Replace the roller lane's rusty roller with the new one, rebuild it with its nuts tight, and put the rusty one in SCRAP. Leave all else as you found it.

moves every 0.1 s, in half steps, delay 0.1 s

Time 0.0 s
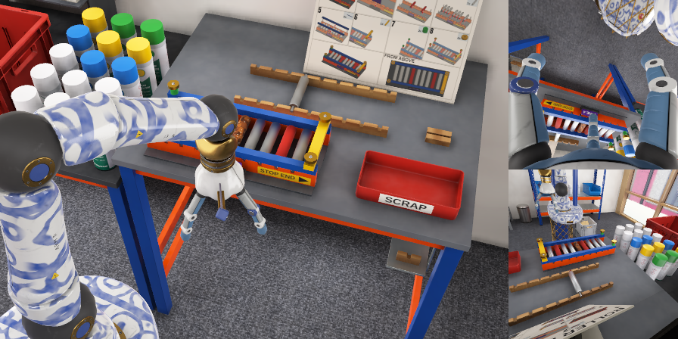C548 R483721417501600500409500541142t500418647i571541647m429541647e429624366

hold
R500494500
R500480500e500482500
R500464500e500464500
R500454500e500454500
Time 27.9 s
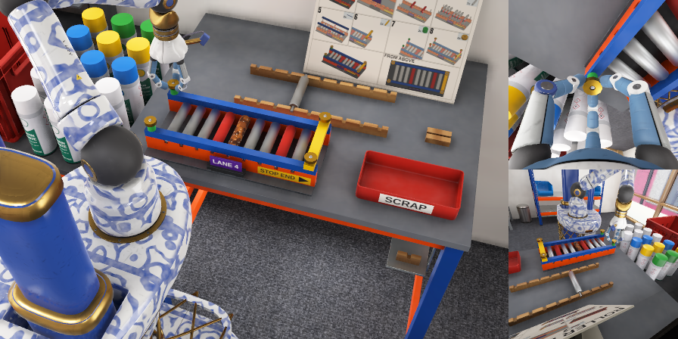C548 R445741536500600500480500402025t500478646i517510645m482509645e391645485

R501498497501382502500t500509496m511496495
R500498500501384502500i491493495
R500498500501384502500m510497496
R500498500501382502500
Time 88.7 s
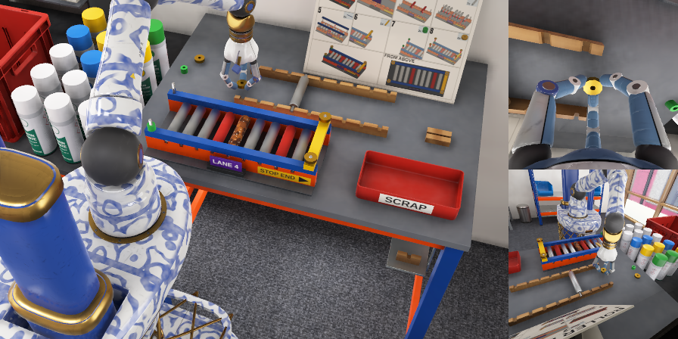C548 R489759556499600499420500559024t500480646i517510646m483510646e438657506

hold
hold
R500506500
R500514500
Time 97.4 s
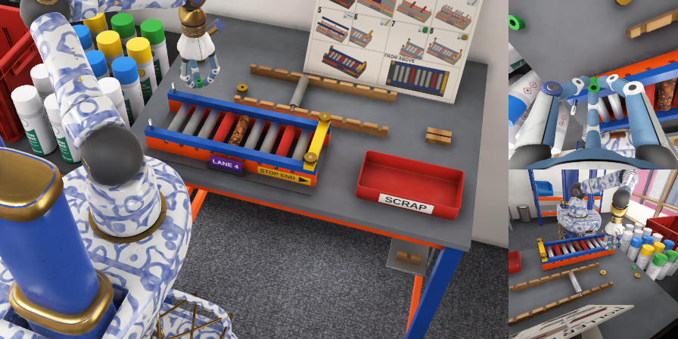C548 R462744542500600499535499406014t500485646i513508646m487507646e393664499

R526546538502536499500
R520552530503534498500
R511550517503524498500
R506542508502512499500
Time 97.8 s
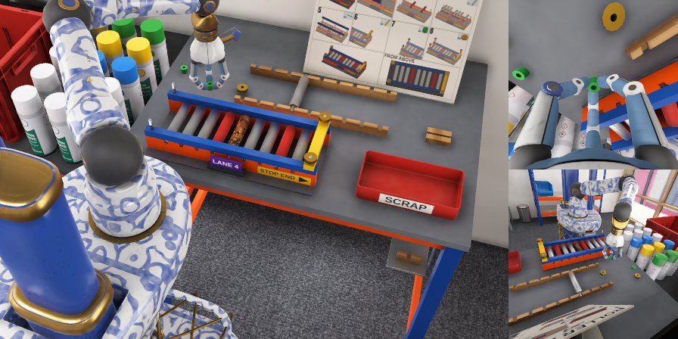C548 R468754550500600499510499401014t500485646i513508646m487507646e401673506

R501526502
Re496510501
hold
R500500500
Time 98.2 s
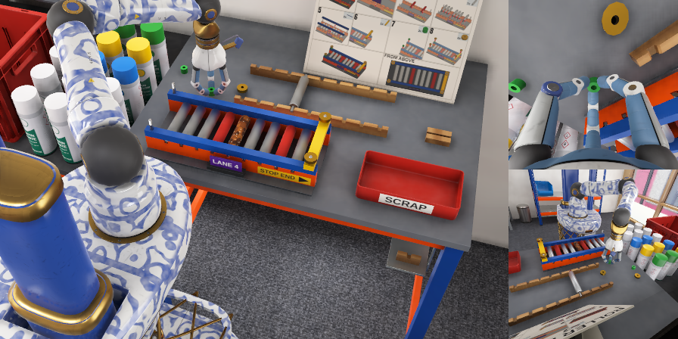C548 R468758550500600499507499400014t500485646i513508646m487507646e401677508

hold
hold
R500506500
R500514500i489494494m511495494
R500514500
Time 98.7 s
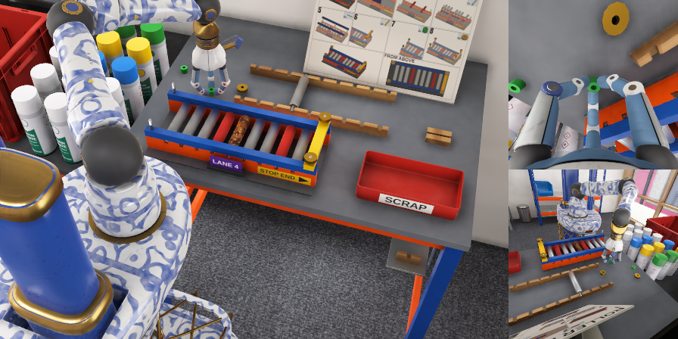C548 R468759550500600500507500400014t500485646i513508646m487507646e401677508

R500510500
hold
hold
hold
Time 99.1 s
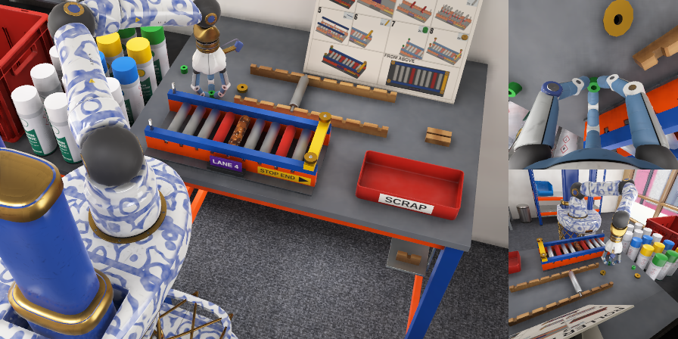C548 R468761550500600500507500400014t500485646i513508646m487508646e401678508

R502500499500494500500t500504498i494497497m506498497
R502500499501488502500t500499500i499500500m501500500
R500500500501486502500i501500500m499500500
R500498500500488500500t500499500i501501500m499501500
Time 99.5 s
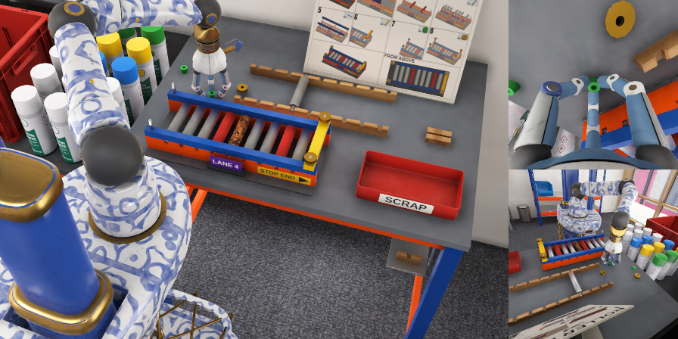C548 R468761550500600500511500401016t500485646i514508646m487508646e402678508

R500498500500492500500t500498500i502501500m498501500
Rt500497500i502501500m498501500
Rt500494500i504503500m496502500
Ri503502500m496502500
